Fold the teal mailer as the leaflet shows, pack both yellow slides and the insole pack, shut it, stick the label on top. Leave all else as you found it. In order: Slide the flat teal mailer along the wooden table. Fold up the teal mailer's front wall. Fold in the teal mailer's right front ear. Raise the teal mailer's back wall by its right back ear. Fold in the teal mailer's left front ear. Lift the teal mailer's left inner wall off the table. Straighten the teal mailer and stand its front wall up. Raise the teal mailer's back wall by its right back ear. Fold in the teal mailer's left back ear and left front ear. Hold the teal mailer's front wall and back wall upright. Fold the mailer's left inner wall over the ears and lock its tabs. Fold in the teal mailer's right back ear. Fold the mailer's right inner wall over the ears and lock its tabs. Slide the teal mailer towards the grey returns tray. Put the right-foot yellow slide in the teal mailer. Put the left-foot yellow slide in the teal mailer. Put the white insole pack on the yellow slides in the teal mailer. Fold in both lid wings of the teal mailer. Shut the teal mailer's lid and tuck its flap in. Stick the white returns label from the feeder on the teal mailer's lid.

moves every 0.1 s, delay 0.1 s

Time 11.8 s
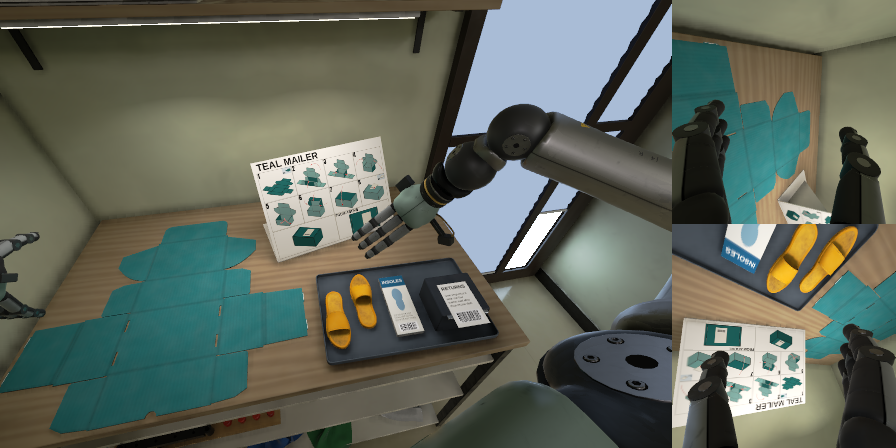C542 R525606370453584527434487426126t500425645i523574647m500574647r477574647e621555313 L348611338474574562497435576126t500576645i523426647m500426647r477426647e360536221 E473542

R491502498499498501500e496504508 L500499499
R485505497499497502500
R479505496499496502500
R473507494498495502500e483514520
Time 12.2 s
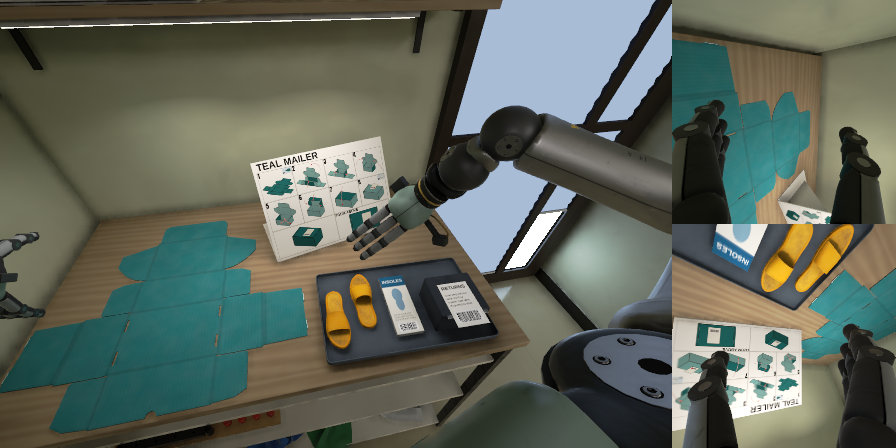C542 R521607370452584525436486424126t500425645i523574647m500574647r477574647e619556316 L348611338474574562497435576126t500576645i523426647m500426647r477426647e360536221 E473542

R467508493498494502500e479513523
R461508491498493501500e475511526
R457508489498492501500e469509529
R453507486499490500500e465508530
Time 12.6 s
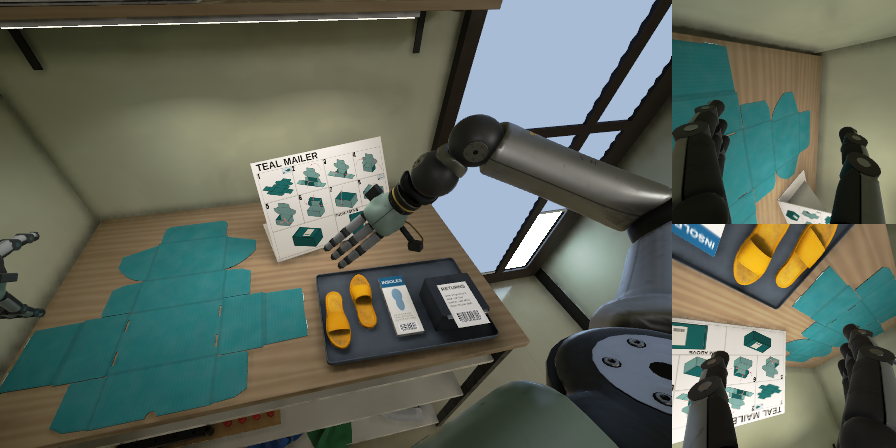C542 R507610367448583518444482419126t500425645i523574647m500574647r477574647e611561325 L348611338474574562497435576126t500576645i523426647m500426647r477426647e360536221 E473542

R450507483500489499500e460504531
R450507481501488498500e457499530
R450506480503487496500e451492530
R453506479504486494500e447487528
